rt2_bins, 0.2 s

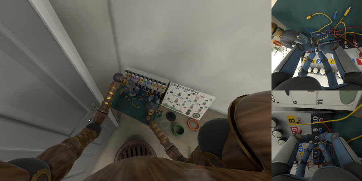R 594 -321 91, 87 -48 -12, 27 66 -70, 29, tips 0 -24 179, 24 0 179, 0 25 179, -24 0 179. L 633 -106 215, 6 -48 -87, 34 83 -44, 19, tips 0 20 179, 19 0 179, 0 -20 179, -20 0 179. Base. Head -10 54. Camera 106 -14 983, 57 -11 -81, -18 -98 0

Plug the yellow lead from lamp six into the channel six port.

0 115 138 145 124 124 123 215 128 127 128 129 128 128 127 128 128 127 128 129 117 126 120 131 123 99 230 128 128 128 128 128 128 128 128 128 128 128 128 128 128 128 128 128
